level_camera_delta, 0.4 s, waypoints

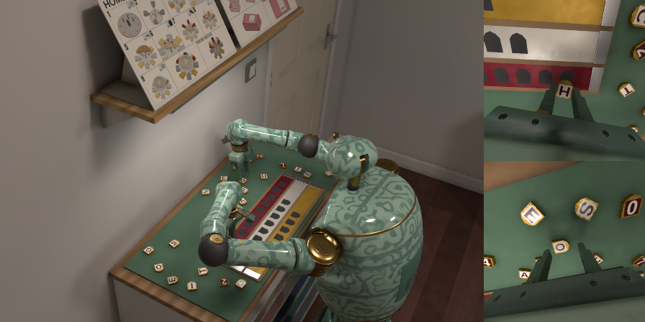R 47 1360 1700, 13 99 -7, 51 -1 86, 51. L -9 1348 1319, 0 100 0, -65 0 -76, 29. Base. Camera 1407, 2 61 80, 100 -3 0

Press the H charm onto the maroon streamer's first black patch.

R500500500500500500500 L505507494500481500471 B500500500
